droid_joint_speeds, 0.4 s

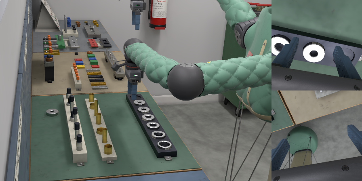R joints -19 124 27 118 -60 79 -141, 622 -401 305, 0 0 -100, 0 -100 0, 110. L joints 91 26 -93 109 -91 87 -92, 677 -44 73, 0 0 -100, 9 -100 0, 66. Torso joints 608. Base. Camera 922 1613 737, -15 -92 -36, -99 14 5

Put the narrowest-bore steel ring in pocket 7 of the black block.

[0.00, 0.00, 0.00, 0.00, 0.00, 0.00, 0.00, 0.00, 0.03, -0.07, 0.03, -0.51, 0.06, 0.04, -0.44, 0.40, 0.000, 0.000, 0.000, 0.000]
